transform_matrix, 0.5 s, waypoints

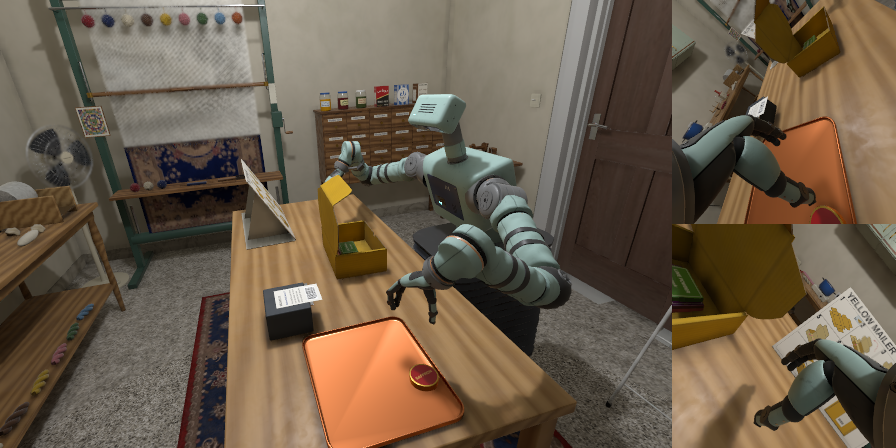R 485 -273 136, 0 1 -100, 98 21 1, 67, tips 12 0 104, 18 79 105, 4 80 105. L 505 468 120, 3 0 -100, -57 82 -2, 73, tips 13 3 104, 18 -82 106, 4 -82 105. Base. Camera 788 999 576, -22 -90 -39, -96 26 -6
right matrix: -0.214 0.977 0.005 0.485 0.977 0.214 0.006 -0.273 0.004 0.006 -1.000 0.136; gripper: 0.067; thumb: 0.012 0.000 0.104; index: 0.018 0.079 0.105; middle: 0.004 0.080 0.105
left matrix: -0.822 -0.569 0.026 0.505 -0.570 0.822 -0.001 0.468 -0.021 -0.016 -1.000 0.120; gripper: 0.073; thumb: 0.013 0.003 0.104; index: 0.018 -0.082 0.106; middle: 0.004 -0.082 0.105
base: 0.000 0.000 0.000

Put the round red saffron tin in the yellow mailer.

right matrix: -0.214 0.977 0.004 0.485 0.977 0.214 0.005 -0.273 0.004 0.005 -1.000 0.136; gripper: 0.068; thumb: 0.012 -0.001 0.104
left matrix: -0.888 -0.460 0.004 0.514 -0.460 0.888 -0.020 0.541 0.006 -0.020 -1.000 0.110; gripper: 0.072; index: 0.018 -0.082 0.105; middle: 0.004 -0.082 0.106
